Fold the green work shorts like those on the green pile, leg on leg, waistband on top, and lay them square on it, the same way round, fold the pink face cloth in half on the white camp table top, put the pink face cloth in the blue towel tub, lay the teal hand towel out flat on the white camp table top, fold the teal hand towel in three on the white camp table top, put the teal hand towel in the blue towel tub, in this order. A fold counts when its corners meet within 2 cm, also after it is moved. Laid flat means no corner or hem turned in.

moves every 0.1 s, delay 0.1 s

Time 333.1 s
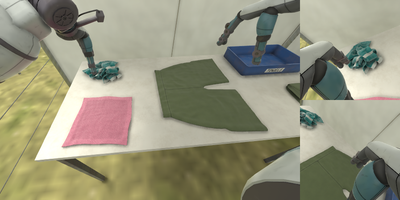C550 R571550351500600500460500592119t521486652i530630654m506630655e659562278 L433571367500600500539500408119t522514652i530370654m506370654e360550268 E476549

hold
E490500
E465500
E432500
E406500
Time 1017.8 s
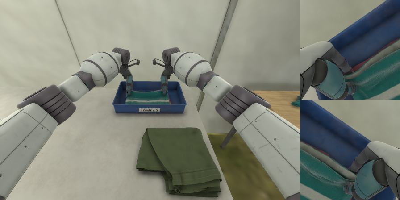C540 R520622425499586450501550586004t523547652i529572654m506571653e571567325 L460622425500586450499450414002t522453653i530430654m506430653e413566325 E500539

R500506508498500500500 L500506509498500500500
R500505507498500500500 L500505508
R501503505
L500501501500500501500
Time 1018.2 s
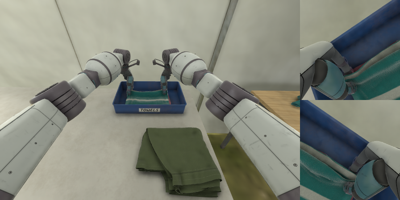C540 R520625428499585447501553585004t523547652i529572654m506571653e562564327 L460625429500585447499447415002t522453653i530430654m506430652e421564327 E500539

hold
hold
L500500500
R500500500
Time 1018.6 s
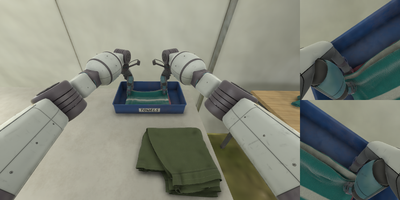C540 R520625428499585447501553585004t523547652i529572654m506571653e561564328 L460625429500585447499447415002t522453653i530430654m506430653e422563327 E500539

Rt501520493i500488496m501495499 Lt501481493i499512495m500503499
R500501501t501518493 L500501501t501484495i499510497m500502500
R500502501501500500500t501515495i500491497m500497499 L500502501501501500500t501486495i499509497m500501500
R500502501t500512496i500493498m500498499 L500502502t500492498i500505499m500500501
R500502501501500500500t500510497i500494499m500498500 L500502502501500500500t499501500i500499500m500497501
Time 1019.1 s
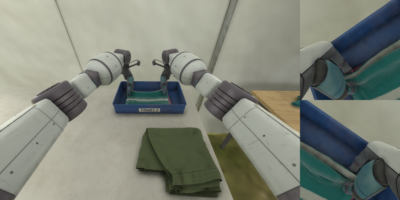C540 R520625428500585448501552585004t523546653i529572654m506571653e561564328 L460625429499585448499448415003t522454653i530430654m505430653e422563327 E500539

R500500502502500500500t499505498i500497499m500500501 L501500502501500500500t499504500i500497500m500496501
R500500502503500500500t499497500i500502500m500504501 L500500501503500500500t499504500i500497500m500496501
R500500501504500500500t499494500i500504500m500504500 L500499501504500500500t500505500i500496500m501495501
R499499501505500500500 L500499501505500500500t500504500m500498500
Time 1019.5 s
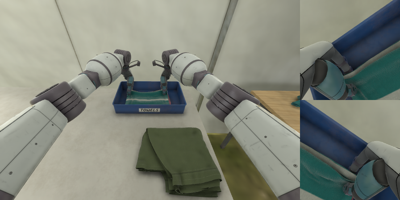C540 R520626429500587451501549587009t522544653i530573654m506573654e563565327 L460626430499587451499451413012t521458653i530426655m505426655e421564327 E500539

R500499501505500500500t499493500i500505500m500504500 L501499501505500499500t500505500i500496500m500497500
R501500501505500500500t499496500i500503500 L500500500505500500500t500502500i500498500
R500500500505500500500t500496500i500504500m500504500 L500500501505500500500t500503500i500497500m500496500
R500500501505500500500m500503500 L500500501505500500500
